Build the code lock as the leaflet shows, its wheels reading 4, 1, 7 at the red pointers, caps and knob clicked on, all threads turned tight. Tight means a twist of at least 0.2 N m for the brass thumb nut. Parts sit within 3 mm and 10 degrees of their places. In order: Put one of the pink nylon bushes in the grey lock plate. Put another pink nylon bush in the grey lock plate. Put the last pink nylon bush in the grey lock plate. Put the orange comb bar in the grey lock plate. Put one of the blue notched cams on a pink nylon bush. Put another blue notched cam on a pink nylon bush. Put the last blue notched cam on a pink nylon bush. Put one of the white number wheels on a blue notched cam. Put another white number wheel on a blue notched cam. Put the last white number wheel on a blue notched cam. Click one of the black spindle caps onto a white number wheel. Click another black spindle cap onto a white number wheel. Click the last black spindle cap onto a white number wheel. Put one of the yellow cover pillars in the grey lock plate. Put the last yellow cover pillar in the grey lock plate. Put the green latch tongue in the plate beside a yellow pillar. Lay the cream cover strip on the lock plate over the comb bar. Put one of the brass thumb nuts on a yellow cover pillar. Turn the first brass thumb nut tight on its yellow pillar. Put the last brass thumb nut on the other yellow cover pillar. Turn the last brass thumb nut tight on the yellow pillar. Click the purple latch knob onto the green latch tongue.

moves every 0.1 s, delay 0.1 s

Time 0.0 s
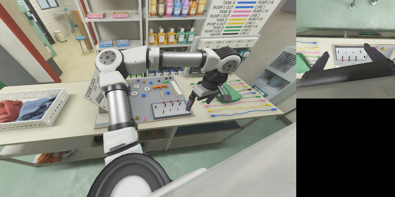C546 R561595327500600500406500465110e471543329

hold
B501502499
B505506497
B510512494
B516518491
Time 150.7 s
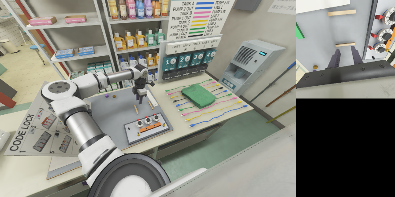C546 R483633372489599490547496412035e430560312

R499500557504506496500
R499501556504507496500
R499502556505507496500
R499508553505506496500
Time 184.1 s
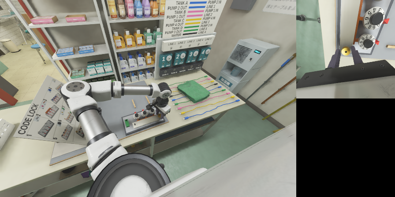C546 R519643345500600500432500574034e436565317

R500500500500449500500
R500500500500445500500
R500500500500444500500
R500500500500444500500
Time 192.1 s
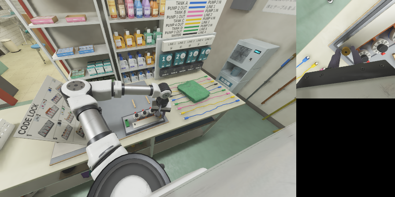C546 R519643345500600500400500499034e436564318

R500500500500444500500
R500500500500444499500
R500500500500444499500
R500500500500444500500
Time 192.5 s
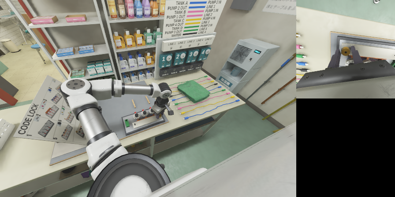C546 R519643345500600500432500427034e436563318

R500500500500444500500
R500500500500444500500
R500500500500444500500
R500500500500444500500
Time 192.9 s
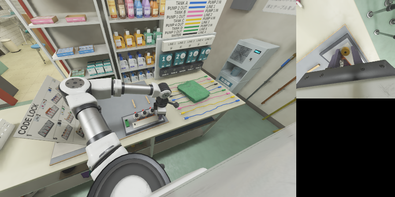C546 R519643345500600500507500400034e437561317

R500500500500444500500
R500500500500444500500
R500500500500444500500e501498500
R500500500500444500500
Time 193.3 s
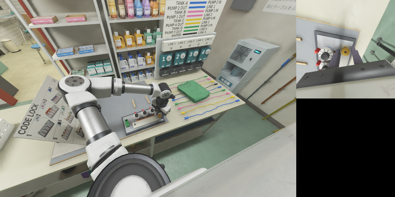C546 R519643345500600500578500437034e437559317

R500499500500444500500
R500499500500444500500
R500500500500444500500
R500501500500444500500
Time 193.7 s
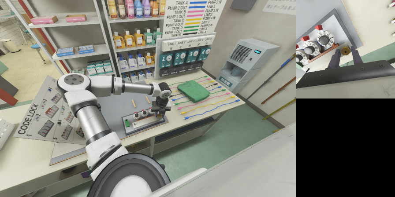C546 R519643345500600500599500514034e438557317

R500500500500444500500
R500500500500446500500
R500500500500454500500
R500500500500464500500
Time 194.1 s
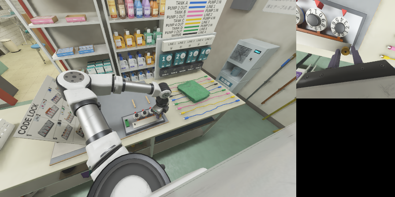C546 R519643345500600500558499582034e439554317

R500500500500480500500
R500500500500493500500
hold
R500500500500500500481
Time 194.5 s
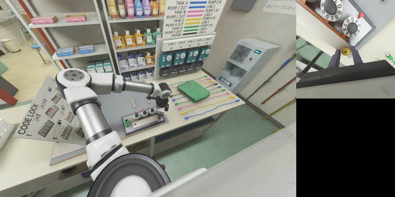C546 R520643345500600500527499596034e439553317

hold
hold
hold
hold
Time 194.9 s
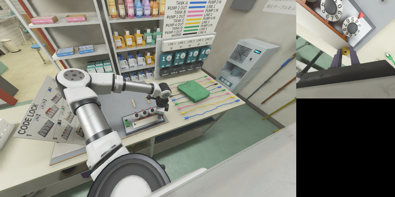C546 R520643345500600501527499596024e439553317

hold
R500500500500513500500
R500500500500527500500
R500500500500539501500
R500500500500547501500e498508501
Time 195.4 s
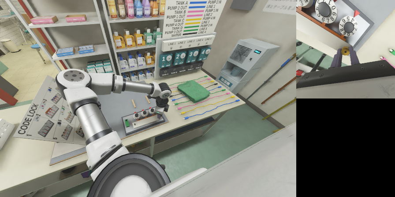C546 R520643345500600500545499589023e439554317

R500500500500552500500
R500500500500553500500
R500500500500553500500
R500500500500553500500
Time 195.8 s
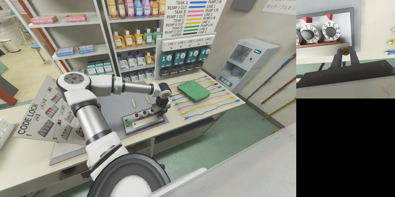C546 R519643345500600501593500537023e438557317

R500500500500554500500
R500499500500554500500
R501499500500553500500
R501499500500553500500
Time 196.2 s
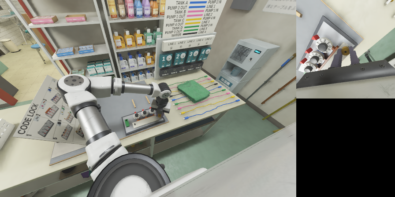C546 R519643345500600500592500461023e437559317

R501499500500553500500
R501499500500553500500
R501499500500553500500
R501499500500553500500
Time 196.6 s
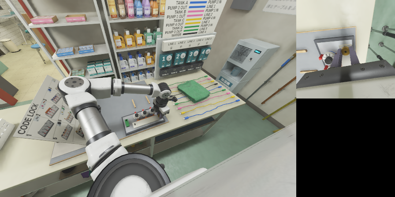C546 R519643345500600500539500408023e437560317

R501499500500553500500
R501499500500554500500
R501499500500554500500
R501499499500553500500
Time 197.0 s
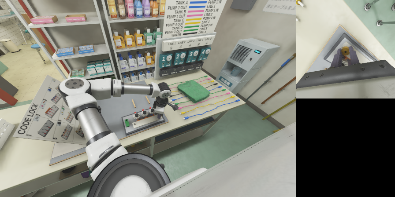C546 R519643345500600500463500407023e436562317

R501499499500553500500
R501499499500553500500
R501499499500553500500
R501499499500553500500
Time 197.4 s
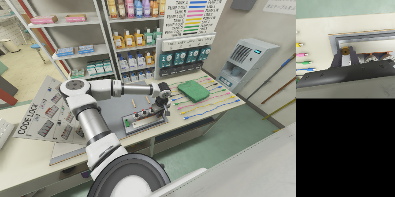C546 R519643345500600500408500460023e436563317

R501499499500553500500
R501499499500553500500
R501499499500553500500
R500499499500552500500
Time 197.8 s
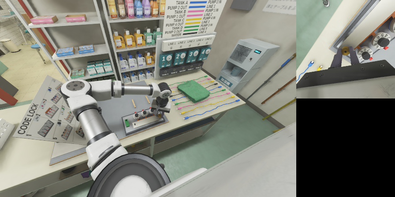C546 R519643345500600500406500535023e436564317

R500499499500545500500
R500499499500534500511
R500499499500519500500
hold
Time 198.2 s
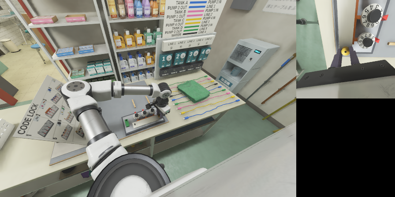C546 R519643345500600500447500585023e436565317

hold
hold
hold
R500500500500499500500
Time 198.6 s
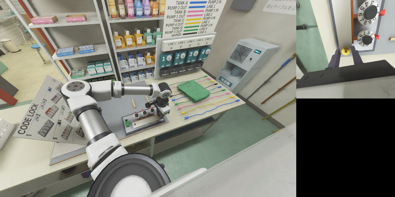C546 R519643345500600500452500588034e436565318

R500501500500494500500
R500501500500488500500
R500501500500479500500
R500500500500470500500
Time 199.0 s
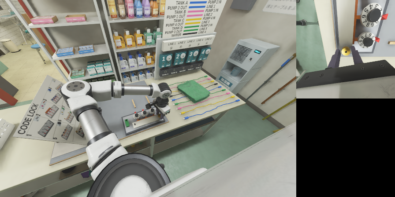C546 R519643345500600500441500581034e436565317

R500500500500459500500
R500500500500449500500
R500500500500445500500
R500500500500444500500e500500500
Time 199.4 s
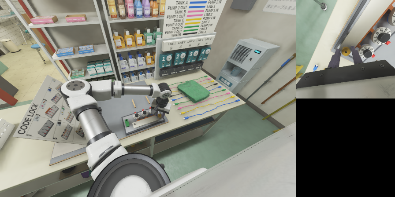C546 R519643345500600500405500530034e436564318

R500500500500444500500
R500499500500444500500
R500499500500444500500
R500500500500444500500
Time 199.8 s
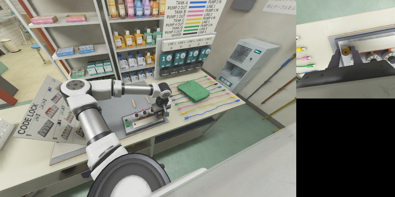C546 R519643345500600500413500451034e436563318

R500500501500444500500
R500500501501444500500
R500500500501444500500
R500500499500444500500
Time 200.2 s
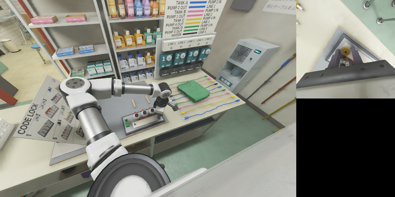C546 R519643345500600501477500403034e437562318

R500500500500444499500e501500500
R500500500500444500500
R500500500500444500500
R500500500500444500500
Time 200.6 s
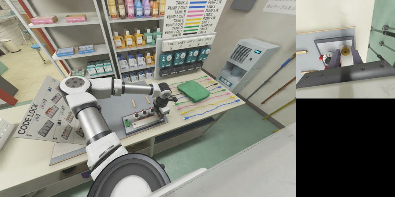C546 R519643345500600500555500416034e437561317

R500500500500444500500
R500500500500444500500
R500500500500444500500
R500500500500444500500
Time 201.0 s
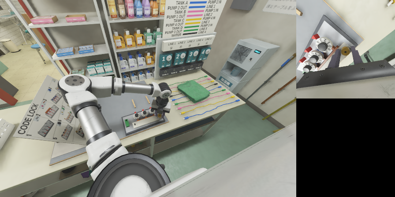C546 R519643345500600500599500483034e438559317

R500500500501444500500e501497500
R500500500501444500500
R500500500500444500500
R500500500499446500500
